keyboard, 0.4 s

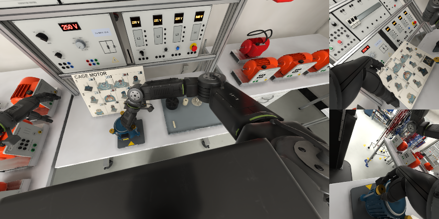R -165 543 211, 0 100 0, -61 0 -79, 6, tips 2 26 104, 18 52 106, 6 38 58, -8 34 53, -18 34 48. L -449 384 224, 10 91 41, -20 42 -88, 81, tips 13 10 103, 18 -89 104, 3 -90 105, -11 -90 102, -24 -88 86. Base. Camera 721, 0 86 50, 100 0 0

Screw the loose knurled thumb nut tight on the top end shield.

R> x6 thumb 0 -2 1 index -1 2 1
